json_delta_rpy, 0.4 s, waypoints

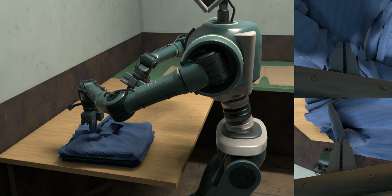R 436 -116 964, 48 40 -78, -88 21 -43, 2. L 527 4 859, 0 -3 -100, -3 -100 3, 3. Base. Camera -12 1281 1489, 22 -92 -33, -97 -23 -3

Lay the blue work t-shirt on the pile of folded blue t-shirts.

{"right": {"position": {"x": 0.1, "y": -0.1, "z": 0.0}}, "left": {"position": {"x": -3.6, "y": -10.4, "z": -0.5}, "rotation": {"roll": -0.1, "pitch": 0.0, "yaw": 0.0}, "grip": 0.06}}
